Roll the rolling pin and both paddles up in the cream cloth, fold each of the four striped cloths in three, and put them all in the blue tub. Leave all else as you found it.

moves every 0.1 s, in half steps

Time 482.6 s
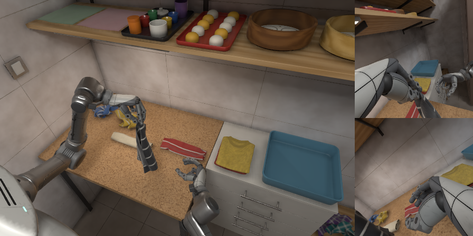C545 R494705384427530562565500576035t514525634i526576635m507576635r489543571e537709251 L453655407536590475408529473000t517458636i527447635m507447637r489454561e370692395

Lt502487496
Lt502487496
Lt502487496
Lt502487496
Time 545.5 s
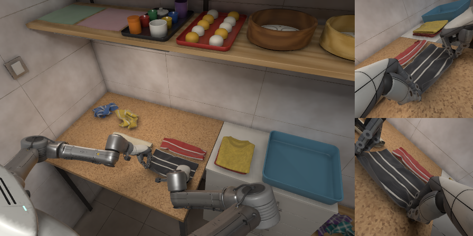C545 R491747390500600501527499596000t517542635i524550634m505552636r489547560e548657317 L448740412512597478423496437000t516461636i524453633m509447636r489454560e333681397

R503486498499498507500t502519493 Lt503473491
R507482496499498514500t502519493 Lt503473490
R510476497499496519500t502519493 Lt503473490
R511476496500496521500t502519493 Lt503473490
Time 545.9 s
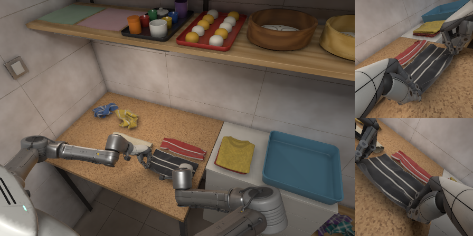C545 R493743390490600500525502597000t517542635i524550634m505552636r489547560e551654313 L448740412512597478423496437000t516461636i524453633m509447636r489454560e333681397

R511478496500496521500t502519493 Lt503473491
R508482498501496518500t502519493 Lt503473491
R505486497500498512500t502519493 Lt503473491
Rt502519493 Lt503473490
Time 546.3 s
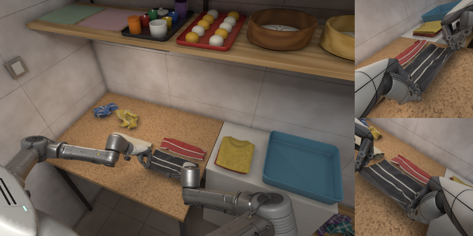C545 R494740390480598500523505597000t517542635i524550634m505552636r489547560e555652307 L448740412512597478423496437000t516461637i524453633m509447636r489454560e333681397

R499496498t502519493 Lt503473490
Rt502519493 Lt503473490
Rt502519493 Lt503473491
Rt502519493 Lt503473491
Rt502519493 Lt503473491
R500496500498500501500t502519493 L500496500497496499500t503473490
R503490505497502502500t502519493 L500490504494492501500t503473490
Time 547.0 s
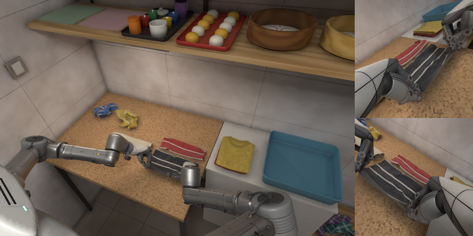C545 R494740390479598499523505597000t517542635i524550634m505552636r489547560e555651307 L448740412513597478423495436000t516461637i524453633m509447636r489454560e333681397

R504486511493504504500t502519493e493472520 L501484511492488502500t503473490
R507482517491506505500t502519493 L504480516489484504500t503473491
R509482520489506504500t502519493 L507482521487480505500t503473491
R512484525489506504500t502519493 L508484526485480506500t503473491
